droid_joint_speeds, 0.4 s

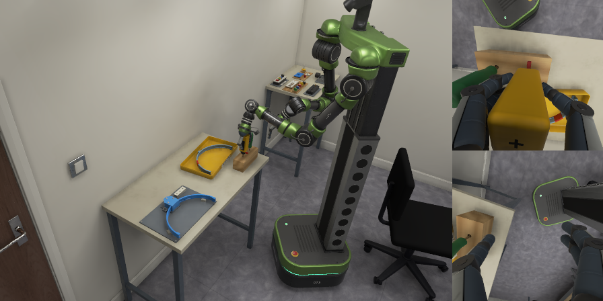R joints -37 -30 138 -29 -79 -134, 297 -124 1012, 0 0 -100, -98 19 0, 109, tips 0 -64 146, 12 63 147, -12 62 147. L joints -38 22 84 -37 -103 -97, 523 -52 1005, -2 -7 -100, 58 81 -6, 39, tips 0 26 144, 12 -30 147, -12 -30 147. Torso joints 769. Base. Camera 788 1637 2132, -8 -82 -57, -100 7 4

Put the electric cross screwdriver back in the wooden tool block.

[0.00, 0.00, 0.00, 0.00, 0.00, 0.00, 0.13, 0.000, 0.000, 0.000, 0.000, 0.000, 0.000, 0.000, 0.000, 0.000, 0.00, 0.00, 0.00, 0.00, 0.00, 0.00, 0.57, 0.000, 0.026, 0.003, 0.000, -0.014, 0.001, 0.000, -0.018, 0.001, 0.000, 0.000, 0.000, 0.000]
